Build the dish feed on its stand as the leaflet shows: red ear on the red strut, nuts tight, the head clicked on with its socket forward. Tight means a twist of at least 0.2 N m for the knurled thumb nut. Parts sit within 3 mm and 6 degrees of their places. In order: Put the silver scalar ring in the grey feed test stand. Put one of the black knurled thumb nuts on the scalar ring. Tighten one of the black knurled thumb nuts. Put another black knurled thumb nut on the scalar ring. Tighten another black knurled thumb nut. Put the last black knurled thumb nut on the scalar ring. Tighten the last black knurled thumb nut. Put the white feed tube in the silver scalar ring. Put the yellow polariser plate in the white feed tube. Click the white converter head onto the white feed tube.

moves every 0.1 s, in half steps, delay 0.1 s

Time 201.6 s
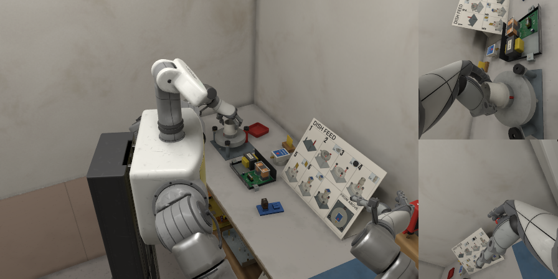C534 R604689453490524597599512507104t509490633i525612635m507613635r489613631e533730359 L516765671515591539407500537051t513483634i526417635m507417635r489453560e427726601

Lt500501500i500501500m500501500
Li500499500m500499500
L497500500
L497498500t500499500i500499500m500499500
L497494497t500501500i500499500m500499500
L497484497t499504500i500495500m500495500r500500501
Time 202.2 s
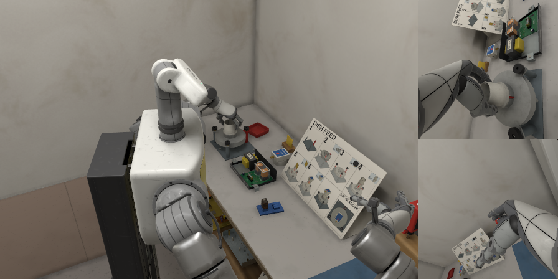C534 R604689453490524597599512507104t509490633i525612635m507613635r489613631e533730359 L516765672515591538407500537054t513485634i526415635m507415635r489453560e427726601

L498470499t499507500i499491500m500491500r500502505
L511454496498498499500
L534444494497492495500t500503500i500497500m500496500r500501506e519496515
L567456491496484489500r500501506e540516512
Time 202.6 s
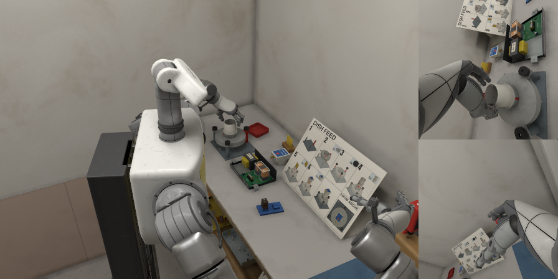C534 R604689453490524597599511507104t509490633i525612635m507613635r489613631e533730359 L517758671515591538407501536069t512492634i526406635m507407635r489455564e427724602

L600486489494476485500i500501500r500501505e564542504
L622508487493470484500r500501504
L631516486490466484500r500501502
L633516483488466490500t501497500i500503500m500504500
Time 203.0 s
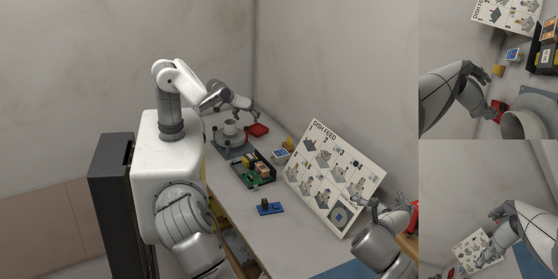C534 R604689453490524597599512507104t509490633i525612635m507613635r489613631e533730359 L535756670517591537403510522069t512492634i526407635m507406635r489456570e439731604

L633518483487464497500t501493500i500507500m500507500e632548497
L634516486485464503500t502491500i500510500m500510500e647536497
L632514484484464510500t502489500i500511500m500511500
L622514487484466516500t502490500i500511500m500511500
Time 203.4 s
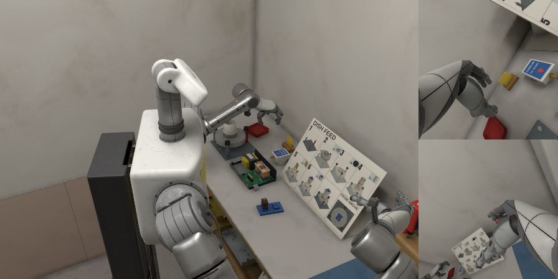C534 R604689453490524597599512507104t509490633i525612635m507613635r489613631e533730359 L562760667512595530401514495056t513486634i526414636m507413636r489457571e464740604

L607518487487468515500t502490500i500511500m500511500
L580526491491476511500t501491500i500505500m500506500
L548540493495486506500t501492500i500506500m500506500
L519544495499494504500t500497500m500504500
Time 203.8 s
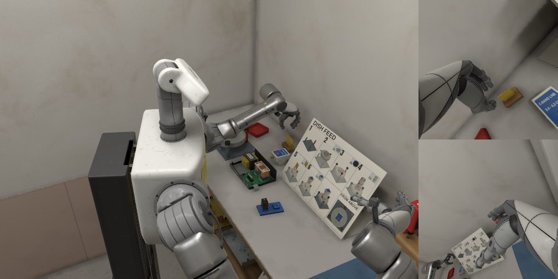C534 R605689453490524597599512507104t509490633i525612635m507613635r489613631e533730359 L584765665496598521404502473031t515474634i526426636m507426636r489457571e491738604

L504536495t500497500
L498524496t500494499i499504499m500504499r500500499
L498512499t500499500i500501500m500501500r500500501
L498504499r500500501
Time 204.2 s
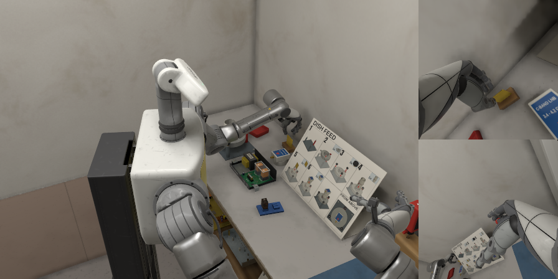C534 R604689453490524597599511507104t509490633i525612635m507613635r489613631e533730359 L587773665494598520404500471020t516467634i525431635m507431635r489457571e494740602

Lt500502500m500499500
hold
Lr500500499
hold
L498504499499498502500
L503516500499498504500
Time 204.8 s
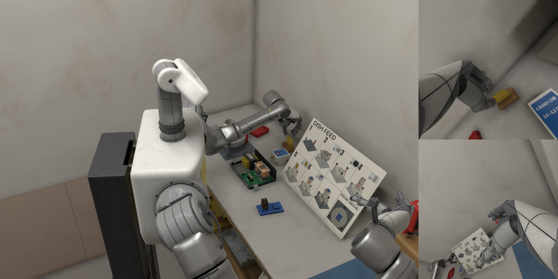C534 R604689453490524597599512507104t509490633i525612635m507613635r489613631e533730359 L587773665494598520404500471022t515469634i526431636m507431635r489457571e494740602

L503526500498500506500
L501530498
L498528499t500498501i500502500m500502500
L498522499502500501500t500498500m500501500
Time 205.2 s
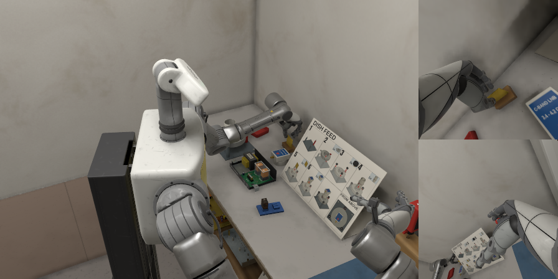C534 R604689453490524597599512507104t509490633i525612635m507613635r489613631e533730359 L588779665490598518405496470022t515469634i526431636m507431635r489457571e497740601

L497512497t501492498i499505499m500504499r500500498
Lt500499500i500501500m500501500r500500501
Lr500500501
hold
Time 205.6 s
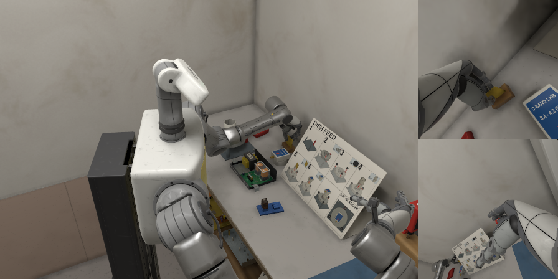C534 R604689453490524597599512507104t509490633i525612635m507613635r489613631e533730359 L587782665490598519405496470013t516463633i525435635m507434635r489457570e497740600

L498498499t500499500i500503500m500503500
Lt501495500i500505500m500505500
Li500506500
Lt501496500i500506500m500505500
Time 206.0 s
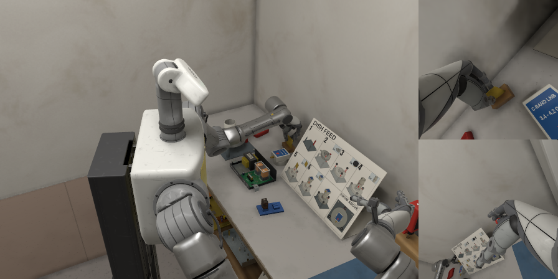C534 R604689453490524597599512507104t509490633i525612635m507613635r489613631e533730359 L587782665490598519405496470010t516463634i526437636m507437635r489457572e497740600

Lt501496500i500506500m500505500
Lt501496500i500506499m500505500
Lt501496500m500505500
Lt500498499m500501499
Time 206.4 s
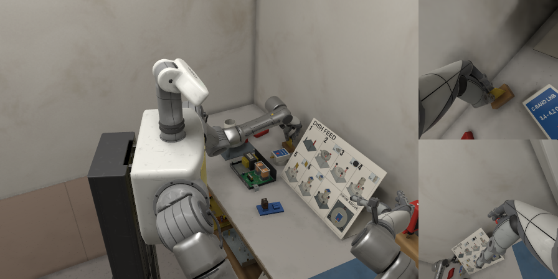C534 R604689453490524597599512507104t509490633i525612635m507613635r489613631e533730359 L587782665490598519405496470001t517460635i526443636m507442635r489457572e497740600

Lt501491497i498505498m499503498r500500498
Lt501485494i498508497m499505496r500500497
Lt502483494i498508497m499507497r500500497
Lt501484494i498509497r500500497
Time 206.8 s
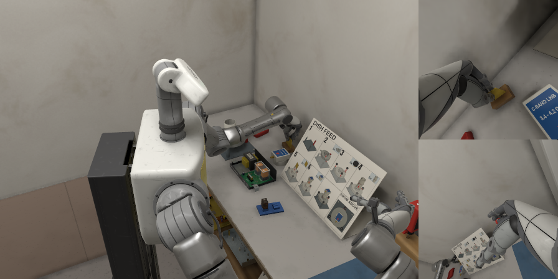C534 R604689453490524597599512507104t509490633i525612635m507613635r489613631e533730359 L587782665490598519405496470000t517458634i526444635m507443634r489457569e497740600

Lt501485495r500500497
Lt501485495r500500497
Lt501485494r500500497
L500494497t501484494r500499497
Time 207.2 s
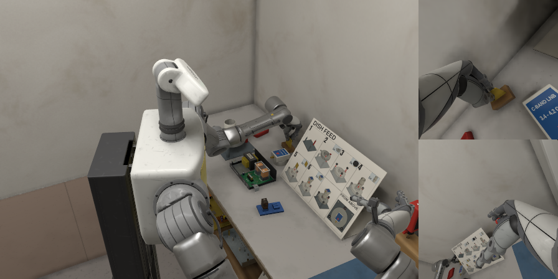C534 R604689453490524597599512507104t509490633i525612635m507613635r489613631e533730359 L587782665490598519405496470000t517458634i526444636m506443635r489457566e497740600

L500478497t501484494r500499497
L497458497t501485494r500499497
L484436500t501485494
L469426503t501485494r500499498
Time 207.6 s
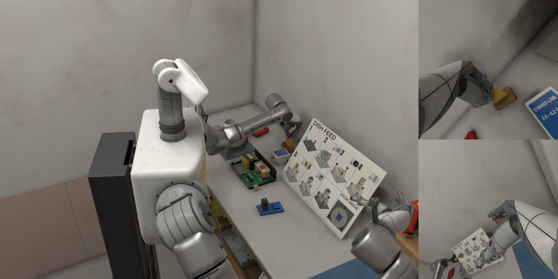C534 R604689453490524597599512507104t509490633i525612635m507613635r489613631e533730359 L587777665490598519405496470000t517458634i526444636m506443635r489455562e497740601

L438426506500496497500t501485494
L408436508t501485494r500498499e433502512
L389442509500494500500t501485494
L385444511500494500500t501485494
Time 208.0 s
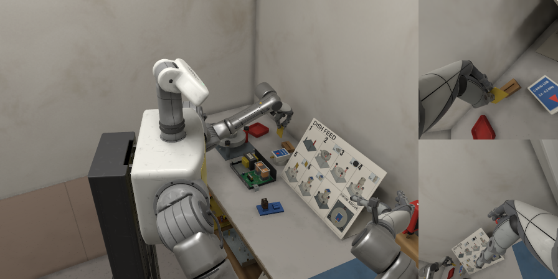C534 R604689453490524597599512507104t509490633i525612635m507613635r489613631e533730359 L574763666491598519405498468000t517458634i526444636m506443635r489454560e487739604

L383444510500494500500t501485494
L382444512500496500500t500485495
L382446512500496500500t500485495
L385446511500494500500t500485495
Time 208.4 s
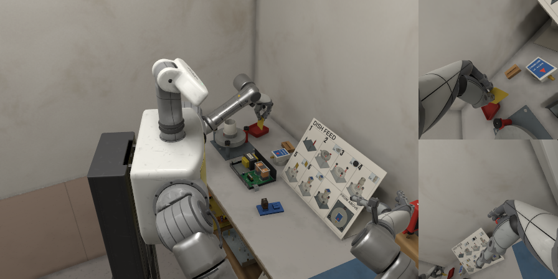C534 R604689453490524597599512507104t509490633i525612635m507613635r489613631e533730359 L550752669491598520406499465000t517458634i526444636m506443635r489453560e468738605

L387448511500494500500t500485494e433488497
L394450509498494499500t500485494e440488497
L406456508t500485494e446486497
L417464507499496502500t500485494e453488497
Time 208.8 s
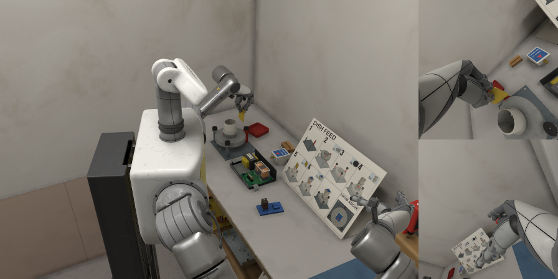C534 R604689453490524597599512507104t509490633i525612635m507613635r489613631e533730359 L528743671492598519408500461000t517458634i526444636m506443635r489453560e453736604

L437488505t500485494
L456512503t500485494i497509496
L477522502t500485494
L490520500t500485495
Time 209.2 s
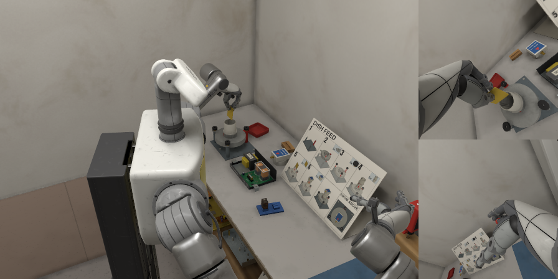C534 R604689453490524597599512507104t509490633i525612635m507613635r489613631e533730359 L517742672491598519408500460000t517458633i526444635m506443635r489453560e445736602

L497514497t500485495
L498508496t500485495
Lt500485495
L498498499t500485495
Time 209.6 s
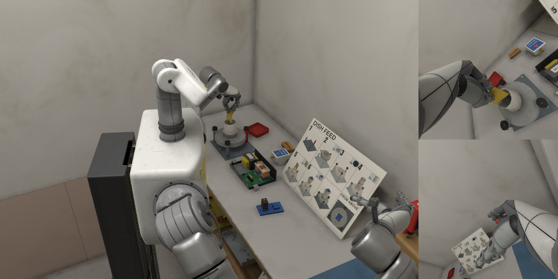C534 R604689453490524597599512507104t509490633i525612635m507613635r489613631e533730359 L516745672491598519408499460000t517458634i525444635m506444635r489453560e444737601

Lt500485495
Lt499485495
L497498497501500498500t499485494
L497498497504500495500t499485494
L495498496504500493500t499485494
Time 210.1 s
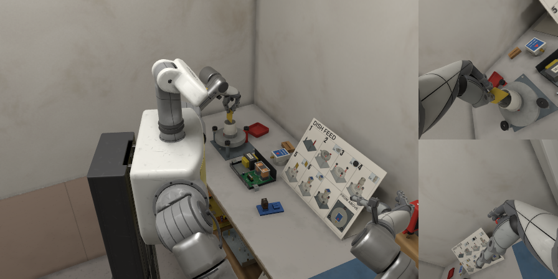C534 R604689453490524597599512507104t509490633i525612635m507613635r489613631e533730359 L516745672492598519408500460000t517458634i525444635m506443635r489453560e444737601

L495500496505500491500t499485495
L497500497505500491500t499485495
L497502497505500491500t499485495
L497500497504500493500t499485494
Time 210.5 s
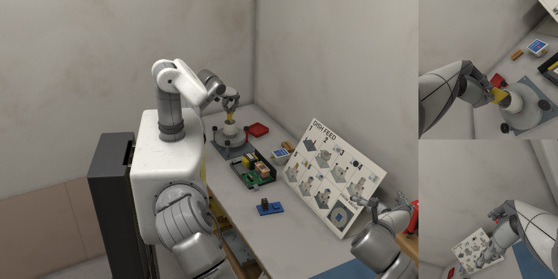C534 R604689453490524597599512507104t509490633i525612635m507613635r489613631e533730359 L516745672497597523409507460000t517458634i525444635m506443635r489453560e443740598

L497502497t499485494
L498500499501500498500t499485494
L498504499t498485495
L497506497t498485495
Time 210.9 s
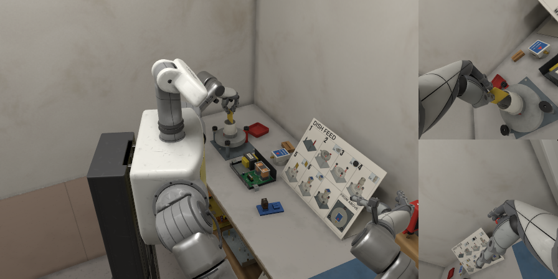C534 R604689453490524597599512507104t509490633i525612635m507613635r489613631e533730359 L516746672500597524409510460000t517458634i525444635m506443635r489453560e442741596

L497508497t498485495i498508497
L497510497t498485494
L498510499t498485494
L498510499t498485494i498509496
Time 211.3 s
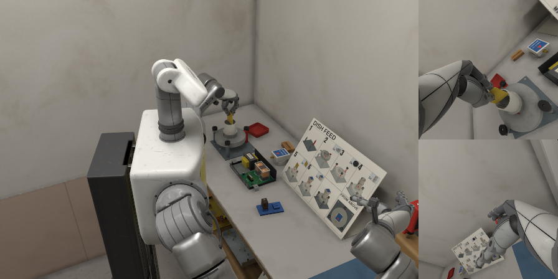C534 R604689453490524597599512507104t509490633i525612635m507613635r489613631e533730359 L516748672500597524409510460000t517458634i525444636m506443635r489453560e442742595

L498508499t498485494
L497508497t498485494
L498508496t498485495
L500510497t498485495
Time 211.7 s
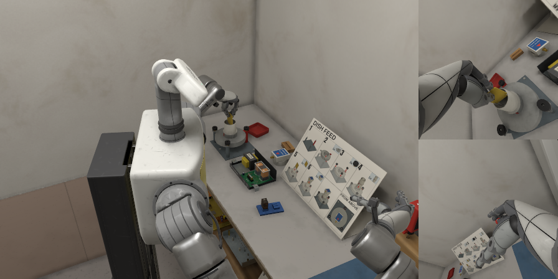C534 R604689453490524597599512507104t509490633i525612635m507613635r489613631e533730359 L516751672500597524409510460000t517458634i526444635m506443635r489453560e442743594

L498510499t498485495
L498508499t498485495
L497508497t497485494
L497508497t497485494
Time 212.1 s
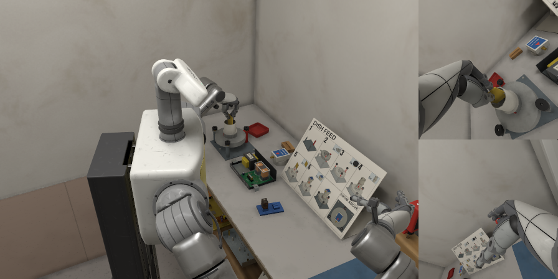C534 R604689453490524597599512507104t509490633i525612635m507613635r489613631e533730359 L516753672500597524409510460000t517458634i526444635m506443635r489453560e442744593

L497510497t497485494
L498510499t497485495
L498510499t497485495
L498508499t497485495
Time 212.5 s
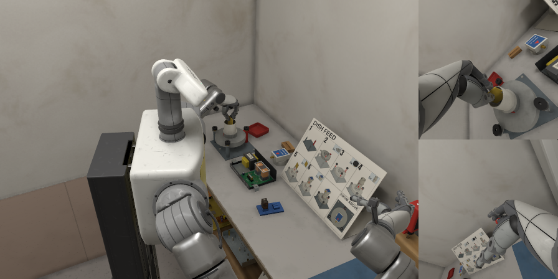C534 R604689453490524597599512507104t509490633i525612635m507613635r489613631e533730359 L516755672500597524409510460000t517458634i526444635m506443635r489453560e442745592

L498508499t497485494
L498508499t497485494
L497508497t497485494
L497508497t497485494
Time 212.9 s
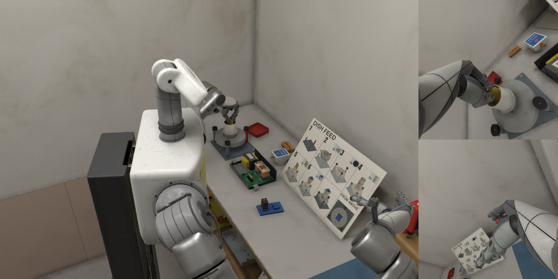C534 R604689453490524597599512507104t509490633i525612635m507613635r489613631e533730359 L516757672500597524409510460000t517458634i526444635m506443635r489453560e442745591

L498510499t497485495
L498510499t497485495
Lt497485495
Lt497485494
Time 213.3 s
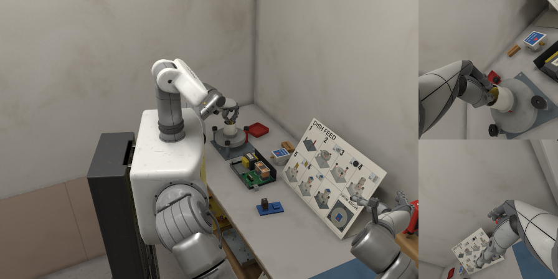C534 R604689453490524597599512507104t509490633i525612635m507613635r489613631e533730359 L516760672500597524409510460000t517458634i526444635m506443635r489453560e442746590

L498498499t496485494
Lt496485494
Lt496485494
Lt496485494
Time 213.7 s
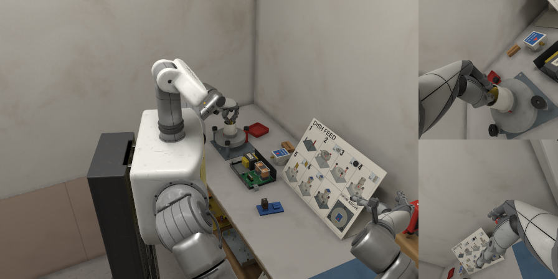C534 R604689453490524597599512507104t509490633i525612635m507613635r489613631e533730359 L516760672500597524409510460000t517458634i526444635m506443635r489453560e442746590

Lt496485494
Lt496485494i498508497
Lt497491497i499505498m500504498
L497496497t500498500i500501500m500501500
Lt500501500i500499500m500499500
L498496499
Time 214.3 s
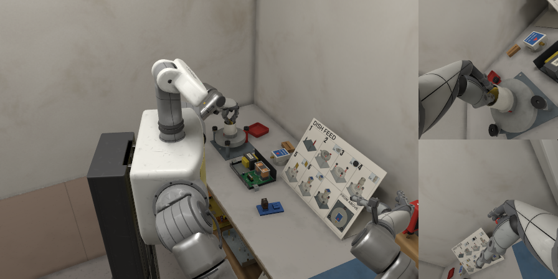C534 R604689453490524597599512507104t509490633i525612635m507613635r489613631e533730359 L516760672500597524409510460000t517459634i526444635m507443635r489453560e442746590

L498494499t500501499i499499499m500499499
Lm500499500
L497488497t499504500i500496500m500496500
L497476497t499505500i500492500m500493500r500502504
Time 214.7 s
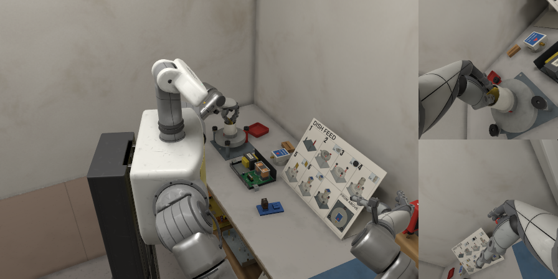C534 R604689453490524597599512507104t509490633i525612635m507613635r489613631e533730359 L516759672500597524409510460003t517461633i526442635m507441635r489453560e442746590

L501458496501496498500m500494500r500501505
L513442490502490494500t500502500r500501506
L527444480503480487500t500500501r500501506
L544466469507466479500t500499501r500501505
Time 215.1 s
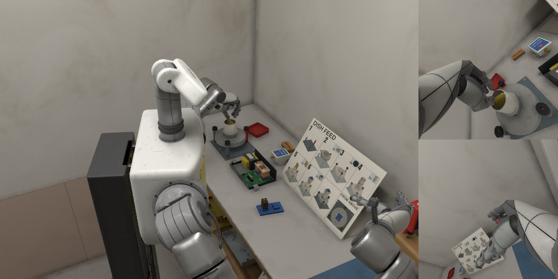C534 R604689453490524597599511507104t509490633i525612635m507613635r489613631e533730359 L517752671501597525410512457014t516465633i526435635m507435635r489455565e443745592

L557490459506456474500r500502504
L565502455506452471500
L567504454504452470500t500503500i500497501m500496501
L567504454500452469500t499507500i500493501m500493501r500500501
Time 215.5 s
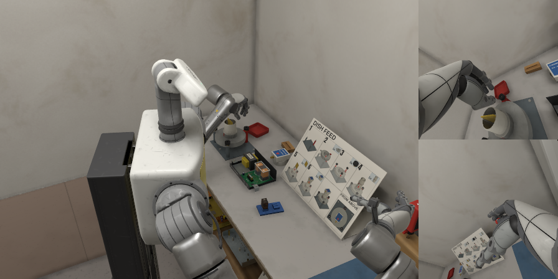C534 R604689453490524597599512507104t509490633i525612635m507613635r489613631e533730359 L530748664511595530433530432014t516464634i526434635m507435635r489457571e457756582

L565502455497452469500t498510500i500490500m500490500
L567504457491452470500t498511500i500489500m500489500
L568504455486454470500t498511500i500489500m500489500
L568504455483454470500t498511500i500489500m500489500
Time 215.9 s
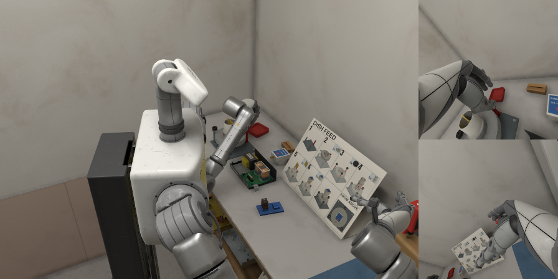C534 R604689453490524597599512507104t509490633i525612635m507613635r489613631e533730359 L544749655522592531467537413037t514476635i526423636m507423636r489457572e481765564

L567504457479454472500t498511500i500489500m500489500
L566504458475456474500t498511500i500489500m500489500
L566502461471456476500t498511499i500489500m500489500
L566502461469456477500
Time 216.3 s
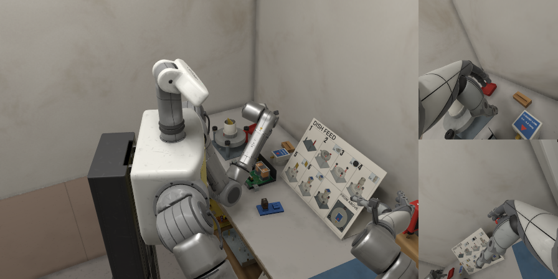C534 R604689453490523597599512507104t509490633i525612635m507613635r489613631e533730359 L558749646532591525503526403064t512489635i526409636m507409636r489457572e505763550

L562512463468458479500
L552540468471466484500
L536564478479476491500
L517580488491488495500
